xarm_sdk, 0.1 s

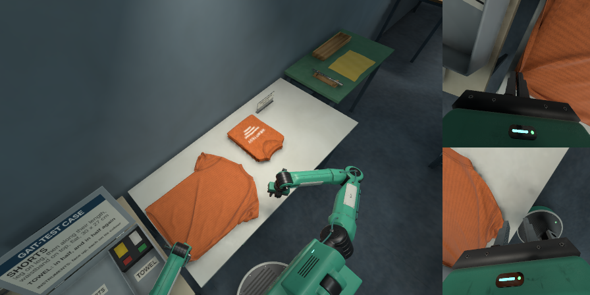R 430 -318 946, 8 4 -100, -78 -62 -9, 31. L 543 275 854, 10 7 -99, 29 -96 -4, 4. Base. Camera 195 235 2240, 44 -35 -82, -67 -74 -4
right.set_servo_cartesian([429.7, -318.2, 945.7, -174.6, -1.0, -51.9])
right.set_gripper_position(238)
left.set_servo_cartesian([543.1, 275.3, 854.1, -178.0, -6.6, 16.6])
left.set_gripper_position(29)
base.move(0.0, 0.0, 0.0)

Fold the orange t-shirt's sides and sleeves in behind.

right.set_servo_cartesian([434.1, -294.9, 932.3, -176.5, -0.8, -50.3])
left.set_servo_cartesian([543.6, 279.3, 856.5, -178.9, -4.9, 25.2])
left.set_gripper_position(0)
base.move(0.0, 0.1, 0.0)
